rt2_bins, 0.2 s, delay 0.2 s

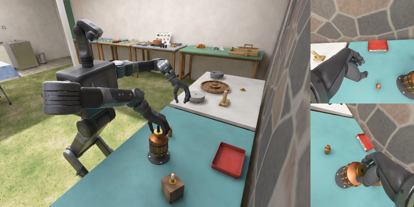R 433 -41 167, 0 -1 -100, 93 36 -1, 37, tips 16 22 124, 21 74 125, 4 75 125, -12 67 122, -28 69 109. L 474 192 233, 13 -41 -90, -95 -30 0, 28, tips 15 -26 125, 21 -68 125, 4 -69 126, -12 -69 122, -27 -71 109. Base. Camera 709 -621 688, -39 78 -49, 90 43 -2

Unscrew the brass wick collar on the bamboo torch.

0 128 128 128 129 128 173 196 128 128 128 128 128 128 128 128 128 128 128 128 128 128 128 128 128 128 128 128 128 182 128 128 128 128 128 128 128 128 128 128 128 128 128 128 128 128 128 128
